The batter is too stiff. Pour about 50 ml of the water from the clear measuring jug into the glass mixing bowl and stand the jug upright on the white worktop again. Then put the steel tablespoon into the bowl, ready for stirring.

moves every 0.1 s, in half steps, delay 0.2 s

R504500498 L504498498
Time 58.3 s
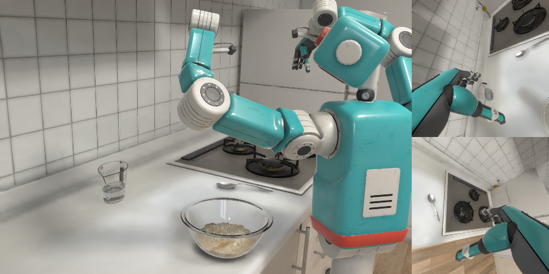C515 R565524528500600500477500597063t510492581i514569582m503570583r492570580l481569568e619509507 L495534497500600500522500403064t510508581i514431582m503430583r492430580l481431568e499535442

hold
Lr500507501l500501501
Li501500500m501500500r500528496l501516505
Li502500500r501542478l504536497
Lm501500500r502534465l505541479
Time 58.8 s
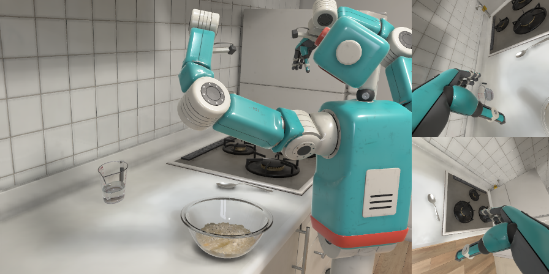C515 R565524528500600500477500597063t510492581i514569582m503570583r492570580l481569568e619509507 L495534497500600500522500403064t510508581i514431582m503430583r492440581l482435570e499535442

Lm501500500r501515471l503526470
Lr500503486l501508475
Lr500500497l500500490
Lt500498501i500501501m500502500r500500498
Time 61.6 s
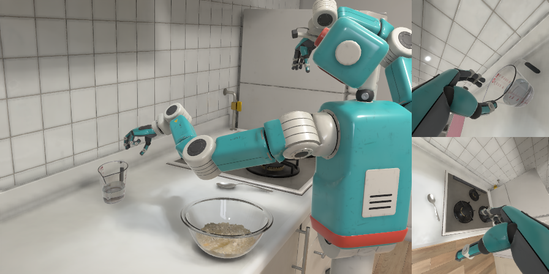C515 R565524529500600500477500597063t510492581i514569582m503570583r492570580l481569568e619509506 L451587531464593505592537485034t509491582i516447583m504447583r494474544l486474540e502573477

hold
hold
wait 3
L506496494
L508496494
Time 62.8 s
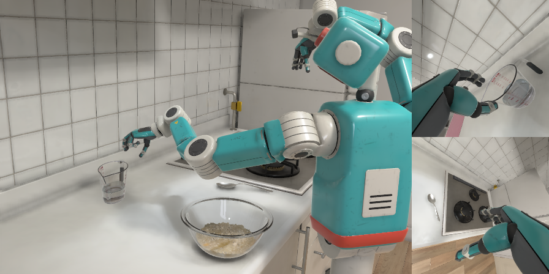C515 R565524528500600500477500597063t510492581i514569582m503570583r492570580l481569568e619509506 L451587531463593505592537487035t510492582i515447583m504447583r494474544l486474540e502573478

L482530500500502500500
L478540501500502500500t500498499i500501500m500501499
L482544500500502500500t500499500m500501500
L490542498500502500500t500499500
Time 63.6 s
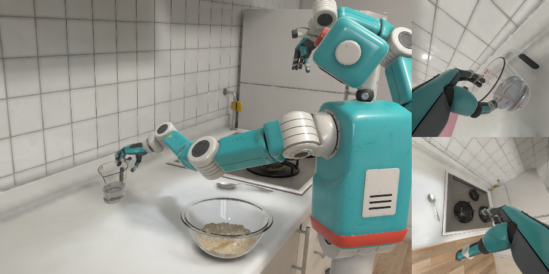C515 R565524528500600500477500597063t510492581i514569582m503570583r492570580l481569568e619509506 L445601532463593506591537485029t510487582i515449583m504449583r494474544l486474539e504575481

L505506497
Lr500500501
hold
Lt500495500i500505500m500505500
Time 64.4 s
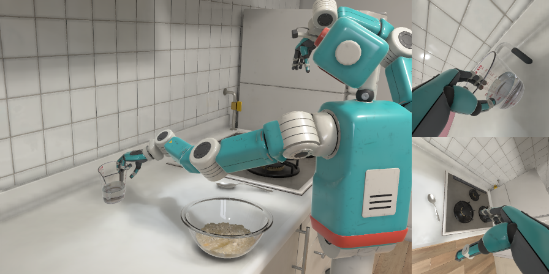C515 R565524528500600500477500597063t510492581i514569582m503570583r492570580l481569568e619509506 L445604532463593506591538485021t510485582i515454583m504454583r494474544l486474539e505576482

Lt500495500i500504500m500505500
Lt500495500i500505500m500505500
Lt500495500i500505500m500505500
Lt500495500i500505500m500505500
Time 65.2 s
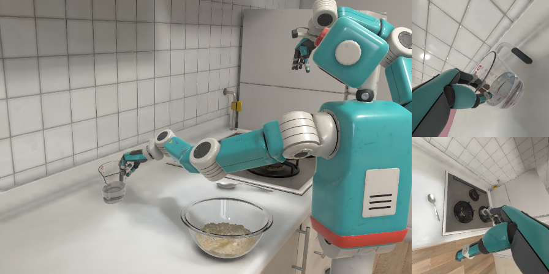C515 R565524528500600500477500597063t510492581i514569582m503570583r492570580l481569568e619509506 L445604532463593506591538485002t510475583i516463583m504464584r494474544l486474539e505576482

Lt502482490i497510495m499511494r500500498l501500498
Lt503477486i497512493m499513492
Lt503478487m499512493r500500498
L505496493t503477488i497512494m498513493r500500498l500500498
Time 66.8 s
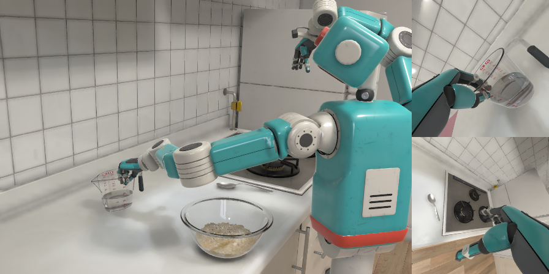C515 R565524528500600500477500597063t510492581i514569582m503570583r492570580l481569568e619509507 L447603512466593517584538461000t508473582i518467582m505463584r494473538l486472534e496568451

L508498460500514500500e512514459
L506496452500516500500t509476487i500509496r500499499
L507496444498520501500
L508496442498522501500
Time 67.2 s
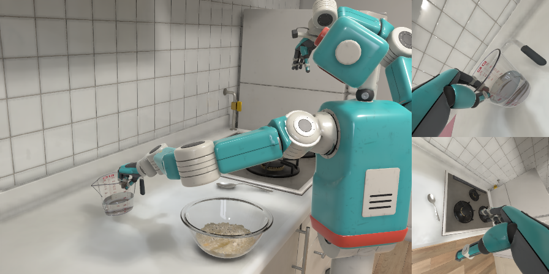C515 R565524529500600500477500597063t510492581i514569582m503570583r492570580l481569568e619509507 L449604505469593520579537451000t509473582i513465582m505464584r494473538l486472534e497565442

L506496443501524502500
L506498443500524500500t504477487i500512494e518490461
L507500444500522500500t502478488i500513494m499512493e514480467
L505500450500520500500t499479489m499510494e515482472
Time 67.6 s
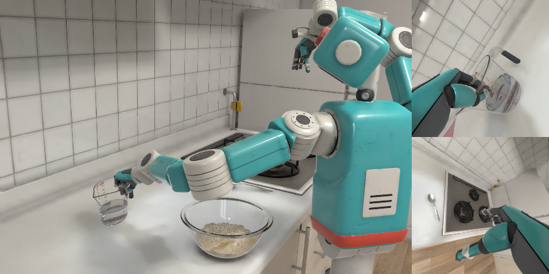C515 R565524528500600500477500597063t510492581i514569582m503570583r492570580l481569568e619509507 L450604493472593525569537438000t514472582i513463583m504467582r494472537l486472534e502567431

L504500457501518502500t497480489i502513494m499507496e512492480
L504500469501512502500t495482489i502514493m500504497e510504488
L503500480500508500500t493482490i501514494m500502499e508508494
Lt491482490i500513494m500501500
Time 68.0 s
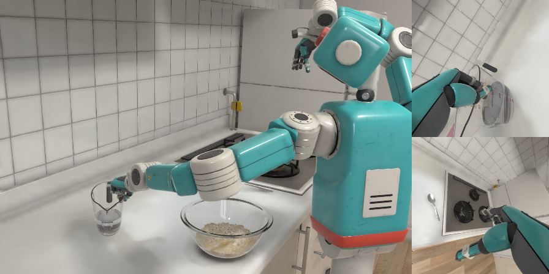C515 R565524528500600500477500597063t510492581i514569582m503570583r492570580l481569568e619509507 L451604483476593529560538429000t518469581i513464583m504472580r494472537l486472534e506564424

Lt490481489i499512495
L504498500
Lt488480488i498515493m499501499
L504498498501500502500
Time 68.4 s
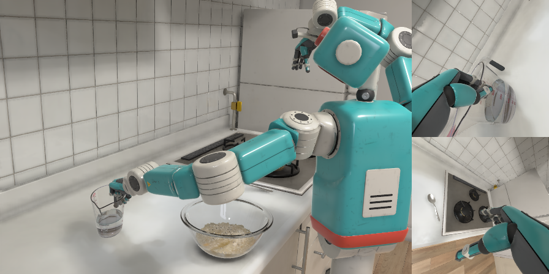C515 R565524528500600500477500597063t510492581i514569582m503570583r492570580l481569568e619509507 L451604482477593529558537428000t517469581i513463583m504471581r494472537l486472534e507565423

Lt488481488i500513494
hold
Lt493488494i500508497
Lt501499500i503503500m500503499
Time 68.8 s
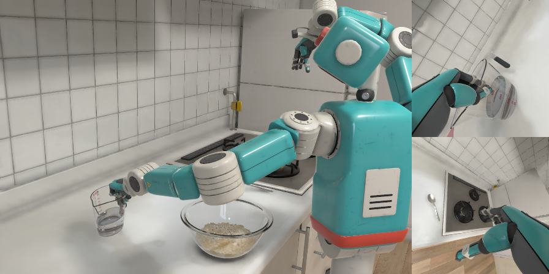C515 R565524528500600500477500597063t510492581i514569582m503570583r492570580l481569568e619509507 L451604482476593529558538428000t514469581i511463583m503468582r494472537l486472534e507565423

Lt503503500i503500500m500500499
Lt501504500i501497499m500497499
Lt498508500i501492499m500492500r500500501l500500501
Lt495517500i501484499m500484501r500502502l500500502
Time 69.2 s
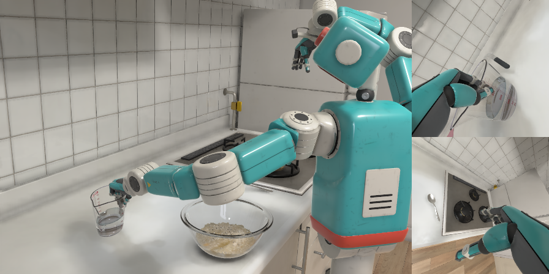C515 R565524528500600500477500597063t510492581i514569582m503570583r492570580l481569568e619509507 L451604482476593529558538428000t518472582i514462584m503468582r494472537l486472534e507565423

Lt494515500i501488499m501486501r500501504l500501502
Lt495509500i501495500m501490501r500501503l501502504
Lr500500504
Lt498500500l500501503
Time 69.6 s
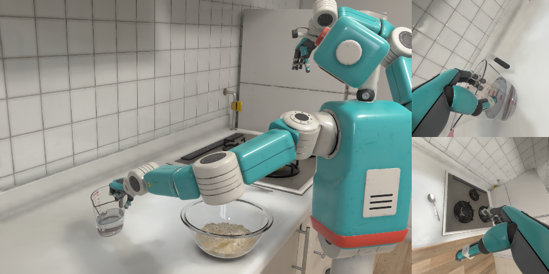C515 R565524528500600500477500597063t510492581i514569582m503570583r492570580l481569568e619509507 L451604482476593529558538428027t513487582i515448582m503453582r494473540l486473536e507565423

L504494498t499501500m500498500l500500501
L504484498r500500501l500500501
L504472498t499503500i500498500m500497500e500504500
L504456498e504508498
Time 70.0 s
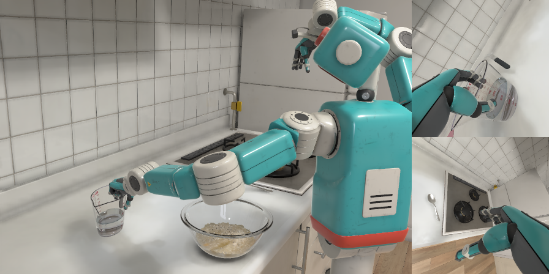C515 R565524528500600500477500597063t510492581i514569582m503570583r492570580l481569568e619509507 L451604482476592529558538428029t510489582i516449583m504450583r494473543l486474539e507565423

L504450498t500503500i500497500m500497500e504506498
L504458498e500502500
L504472498t500501500e497504504
hold
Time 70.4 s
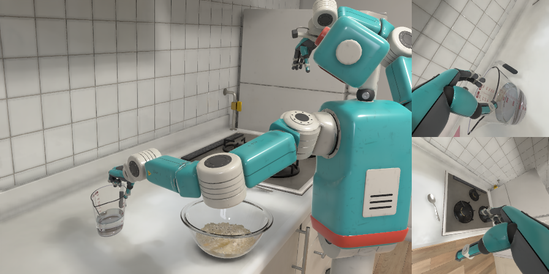C515 R565524528500600500477500597063t510492581i514569582m503570583r492570580l481569568e619509507 L451594481476593529558538428036t510492582i516447583m504446583r494474543l486474539e508566422

hold
hold
hold
hold
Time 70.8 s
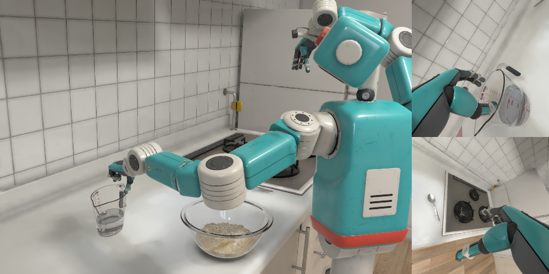C515 R565524528500600500477500597063t510492581i514569582m503570583r492570580l481569568e619509507 L451593481476593529558538428036t510492582i516446583m504446583r494474543l486474539e508566422

L503498501
hold
hold
hold
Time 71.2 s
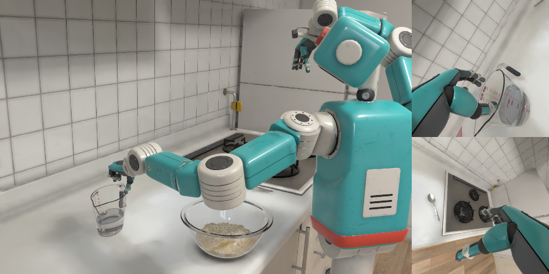C515 R565524528500600500477500597063t510492581i514569582m503570583r492570580l481569568e619509507 L451593482476593529558538428036t510492582i516446583m504446583r494474543l486474539e508566422

L502498508499494498500
L500498518498486496500
L499498532497478495500e484508525
L497498542497470495500e480518535
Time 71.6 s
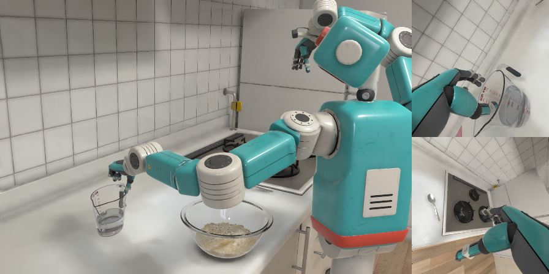C515 R565524528500600500477500597063t510492581i514569582m503570583r492570580l481569568e619509507 L450593484476593527562537431036t510492582i516446583m504446583r494474543l486474539e507566423

L496496548497464495500e473516548
L496496548496462493500m500501500e471502552
L496496548494462494500
L497496545495464496500
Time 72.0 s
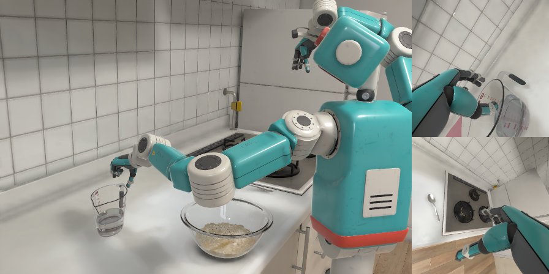C515 R565524528500600500477500597063t510492581i514569582m503570583r492570580l481569568e619509507 L449593493475595519578531446036t510492582i516446583m504446583r494474543l486474539e502568432

L497498545497466495500
L496504540497468495500
L498516526498476496500
L502532512499488498500
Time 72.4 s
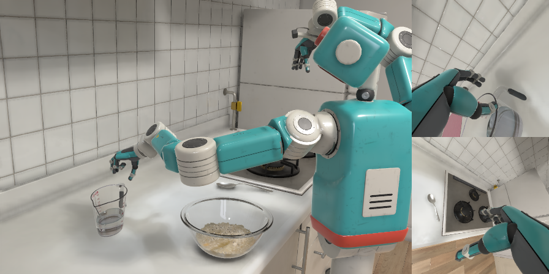C515 R565524528500600500477500597063t510492581i514569582m503570583r492570580l481569568e619509507 L448594503475596509590526467036t510492582i516446583m504447583r494474543l486474539e496560444

L504544503
L507546496
L517534493502500499500
L526520493
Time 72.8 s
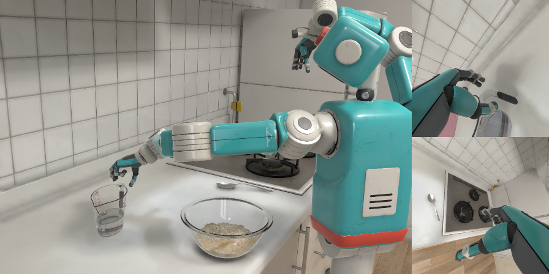C515 R565524528500600500477500597063t510492581i514569582m503570583r492570580l481569568e619508507 L447601505475597507592526471036t510492582i516446583m504447583r494474543l486474539e494556449

L536510490
L541502487
L543498484i500501500
L542496480
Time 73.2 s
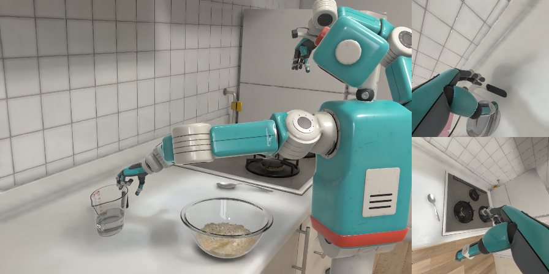C515 R565524528500600500477500597063t510492581i514569582m503570583r492570580l481569568e619508507 L453606504476597508592526472037t510492582i516446583m504447583r494474543l486474539e494557448

L541496478i499502500
L535494477i499500500m500499500
L527482479
L518470486500498500500t500501500i500498500m500498500
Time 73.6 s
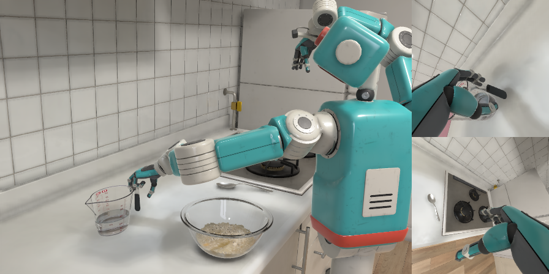C515 R565524528500600500477500597063t510492581i514569582m503570583r492570580l481569568e619508507 L461605500476597508592526472036t510492582i515447583m504447583r494474543l486474539e498565439

L508458494499494503500
L502456499499490503500t500502500i500498500m500498500e492484511
L500466500500480504500m500499500
L499478498498470505500t500502500i500498500m500499500
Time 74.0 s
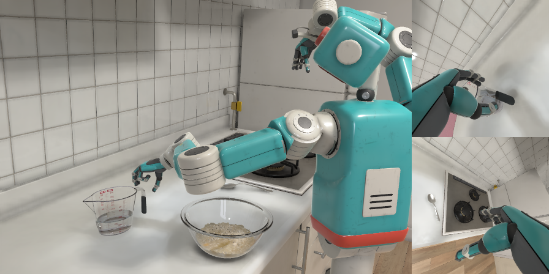C515 R565524528500600500477500597063t510492581i514569582m503570583r492570580l481569568e619508507 L463598498474596506593526475039t510493582i515445583m504444583r494474543l486474539e499565438

L500486496499464507500
L500488496499464507500t500502500i500498500m500498500
L500488496499464507500
L500488496499464507500t500502500m500498500
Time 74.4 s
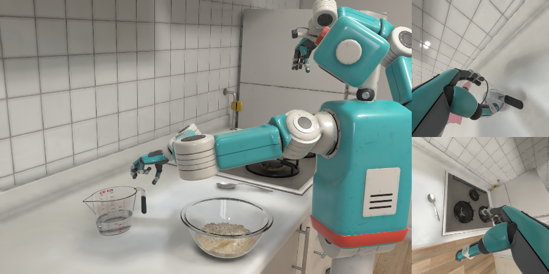C515 R565524528500600500477500597063t510492581i514569582m503570583r492570580l481569568e619508507 L462595498470595499595530497042t510495582i515443583m504443583r494474543l486474539e496560444

L500488496499464507500i500499500
L499488494498462508500t500502500i500498500m500498500
L499488494498462508500
L500490496499464507500t500502500i500498500m500498500
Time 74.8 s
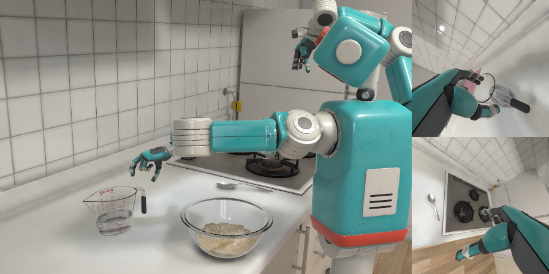C515 R565524528500600500477500597063t510492581i514569582m503570583r492570580l481569568e619508507 L462593497466594491592535519045t510496582i515442583m504442583r494474543l486474539e494554451

L500490496499464507500
L500488496499466507500
L502490495498472505500t500501500e508478541
L502492495500480504500e507484530
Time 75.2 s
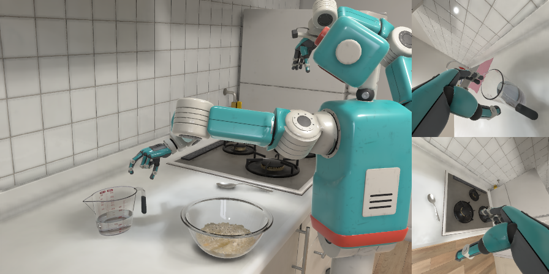C515 R565524528500600500477500597063t510492581i514569582m503570583r492570580l481569568e619508507 L461590496465591479580541544049t510498582i515440583m504439583r494474543l486474539e494546463

Le505490518
hold
L504498498500500500500
hold
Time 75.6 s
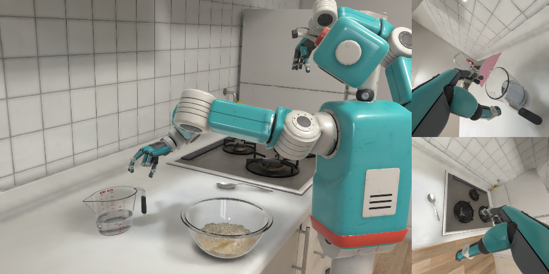C515 R565524528500600500477500597063t510492581i514569582m503570583r492570580l481569568e619509506 L461590496465591476575542551050t510499582i515439583m504439583r494474543l486474539e495543466

hold
L502498499
L499498503498506501500
L494496510496518502500
L491494521493532504500
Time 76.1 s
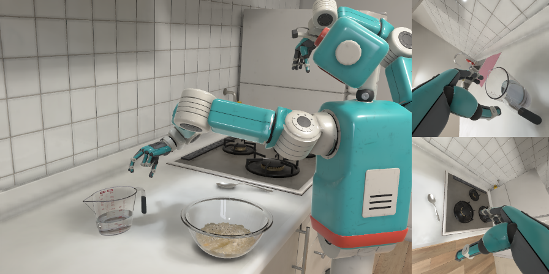C515 R565524528500600500477500597063t510492581i514569582m503570583r492570580l481569568e619509507 L461590496465591476575542551050t510499582i515439583m504439583r494474543l486474539e495543467

L486492534490544507500
L486488546485556510500
L488486558477570512500
L494484569468582517500
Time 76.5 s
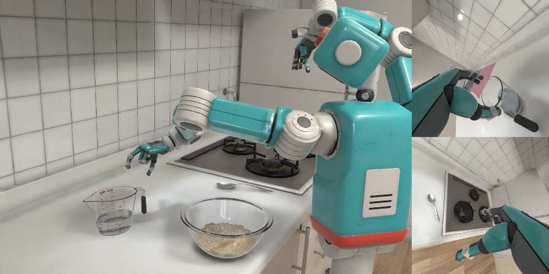C515 R565524528500600500477500597063t510492581i514569582m503570583r492570580l481569568e619509507 L458589501458589480582546533050t510499582i515439583m504439583r494474543l486474539e495543467

L504482577458592522500
L520482585446602531500e503492505
L539486586436612541500e502494504
L557492583425618551500e504490507
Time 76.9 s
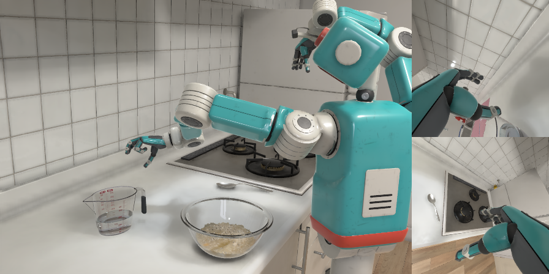C515 R565524528500600500477500597063t510492581i514569582m503570583r492570580l481569568e619509507 L456585518437577492574557463050t510499582i515439583m504439583r494474543l486474539e496540468

L574500576416624563500e506484508
L584506564414626573500e506486506
L584508548416624581500e506484503
L577508530421620587500e506482503
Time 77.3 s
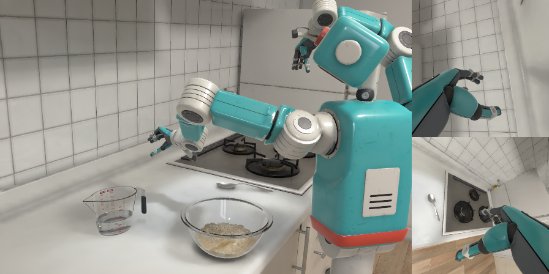C515 R565524528500600500477500597063t510492581i514569582m503570583r492570580l481569568e619509507 L468584536416550522491528404050t510499582i515439583m504439583r494474543l486474539e497537469

L564510509424616592500e506482503
L548516488424614597500
L529520469423612597500
L509520452420608597500
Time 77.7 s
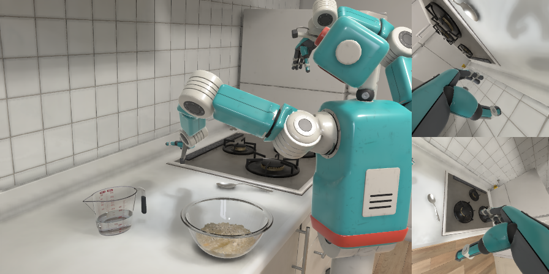C515 R565524528500600500477500597063t510492581i514569582m503570583r492570580l481569568e619508507 L482586543434526570429450451050t510499582i515439583m504439583r494474543l486474539e499533469

L487516437418602593500
L466506427415594588500e510482502
L452494421411586581500e508486502
L441482418410576573500e508486502
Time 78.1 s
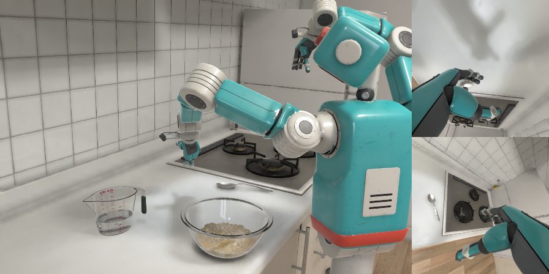C515 R565524528500600500477500597063t510492581i514569582m503570583r492570580l481569568e619509507 L483590533476543587478410538050t510499582i515439583m504439583r494474543l486474539e500529468

L439474419409564564500e506490508
L445472423408552553500e505496513
L456476430409542541500e504502520
L468480440411534529500e503508528
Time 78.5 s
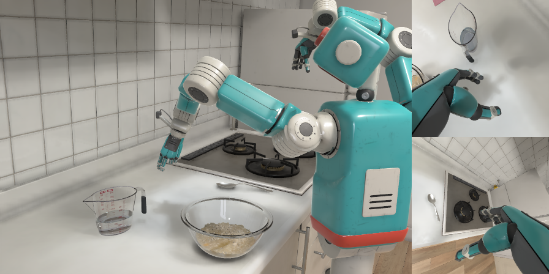C515 R565524528500600500477500597063t510492581i514569582m503570583r492570580l481569568e619509507 L471588516484583554547458578050t510499582i515439583m504439583r494474543l486474539e501527468

L480484449418526521500e502514529
L488486461429520515500e501516527
L493486470440514511500e501514524
L497486477455508508500e502512521
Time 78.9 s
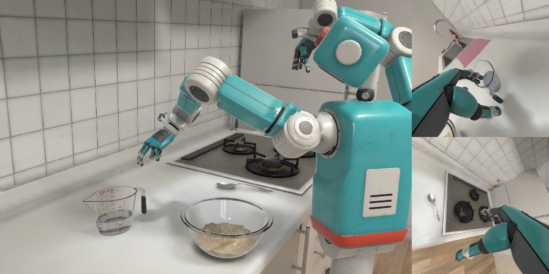C515 R565524529500600500477500597063t510492581i514569582m503570583r492570580l481569568e619509507 L464585504474596508567512573050t510499582i515439583m504439583r494474543l486474539e502528471

L500490482469504505500e501510515
L501494488481504503500e501506511
L503496494492502502500e499506507
hold
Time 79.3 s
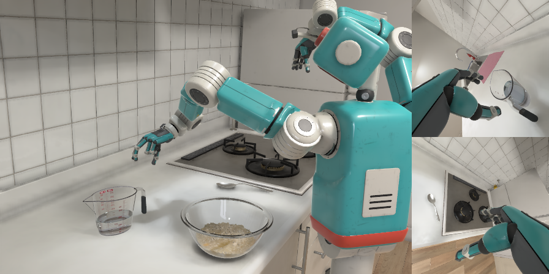C515 R565524528500600500477500597063t510492581i514569582m503570583r492570580l481569568e619509506 L462582499468591475571541557050t510499582i515439583m504439583r494474543l486474539e502530475

hold
hold
L501506497
L500518496
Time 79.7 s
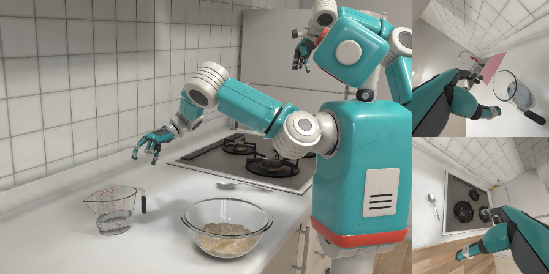C515 R565524528500600500477500597063t510492581i514569582m503570583r492570580l481569568e619509507 L462582498467591473571542556050t510499582i515439583m504439583r494474543l486474539e502530475

L499534494
L498546492
L496554493
L496554493
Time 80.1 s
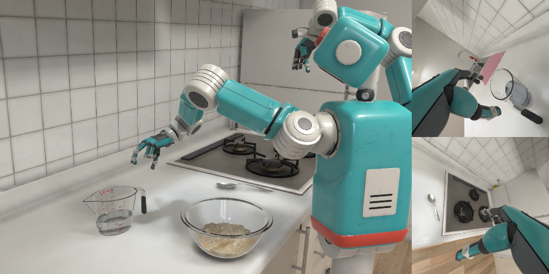C515 R565524528500600500477500597063t510492581i514569582m503570583r492570580l481569568e619509507 L462588498467591473571542556050t510499582i515439583m504439583r494474543l486474539e501534477

L498548492
L499542494t500498500m500501500
L500534496t500499500i500501500
L502526495502500499500
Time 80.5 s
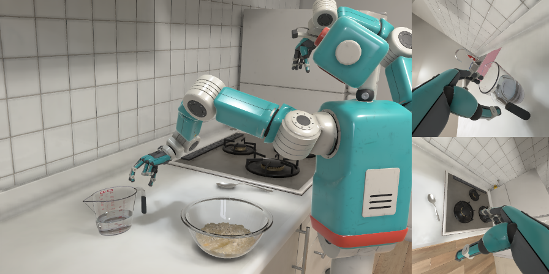C515 R565524528500600500477500597063t510492581i514569582m503570583r492570580l481569568e619509507 L460598497467591473571542556050t510499582i515439583m504439583r494474543l486474539e500539479

L502518495
L503510496
L502504499
hold
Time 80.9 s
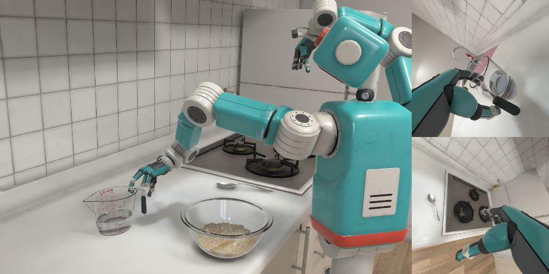C515 R565524528500600500477500597063t510492581i514569582m503570583r492570580l481569568e619509507 L460604496467591474571542557048t510498582i515440583m504440583r494474543l486474539e500543481

hold
Lt500495500i500505500m500505500
hold
Lt500495500m500505500
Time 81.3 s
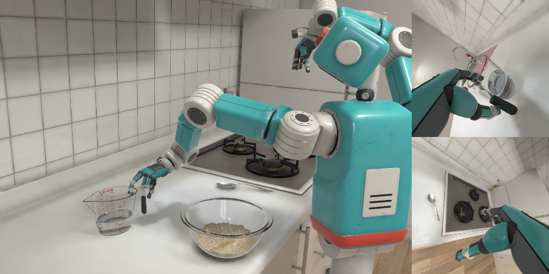C515 R565524528500600500477500597063t510492581i514569582m503570583r492570580l481569568e619509506 L460605496467591474571542557046t510497582i515441583m504441583r494474543l486474539e501543482

Lt500495500i500505500m500505500
Lt500495500m501500500
Li500505500m500499500
Lt500495500i500502500m500503500
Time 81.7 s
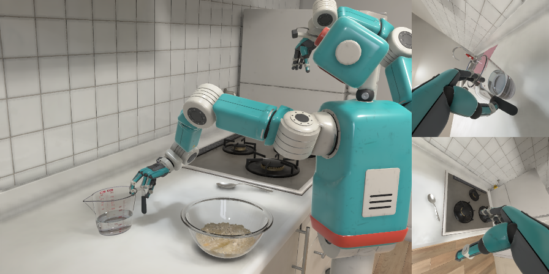C515 R565524528500600500477500597063t510492581i514569582m503570583r492570580l481569568e619509507 L460605496467591474571542557037t510492582i515446583m504445583r494474543l486474539e500543482

Lt501486498i500507499m499508498r500500499l500500499
Lt502483497i499509499m500509498r500500498l500500498
hold
L503498496t502483496i499509499m500509498r500500498l501500498
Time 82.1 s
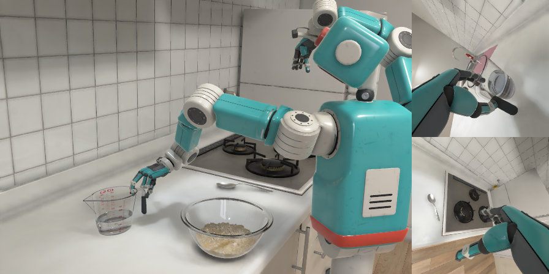C515 R565524528500600500477500597063t510492581i514569582m503570583r492570580l481569568e619509507 L460605497467591474571542557031t510488582i515448583m504448582r494473542l486474538e501543482

Lt501483495i500510498m499509498r500500498
Lt501482495i500511498m499510498l501500498
Lt501481495r500500498
Lm500510497
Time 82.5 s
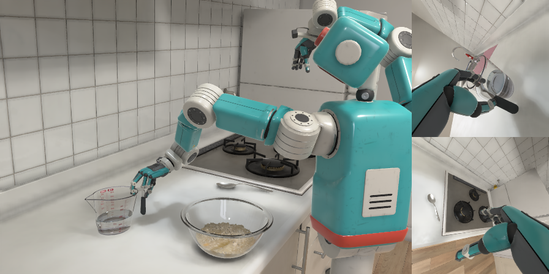C515 R565524528500600500477500597063t510492581i514569582m503570583r492570580l481569568e619509506 L460605496467591474571541557030t510488582i515448583m504448582r494474540l487474537e500543482

Lt502480494i499511498m500511497r499500498l500500499
L504496495t502479494
Li499512498r500499499
hold
